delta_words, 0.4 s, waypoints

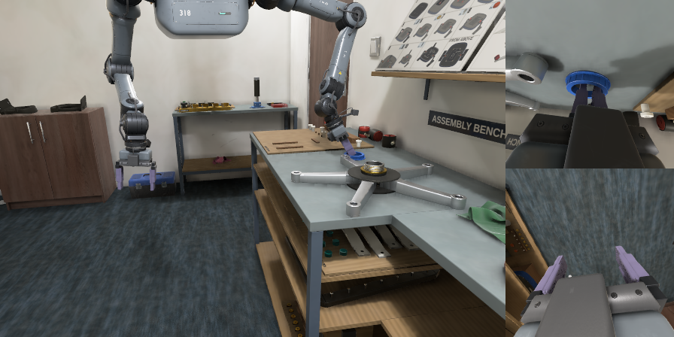R -403 374 1021, -10 99 -7, -99 -10 -11, 94. L 385 341 1254, 51 86 -9, 17 0 99, 12. Base. Camera 363, -1 30 95, 100 3 0

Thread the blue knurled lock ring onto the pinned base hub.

R left 1 L left 54 away 27 tipaway 0 open 1 B500500500
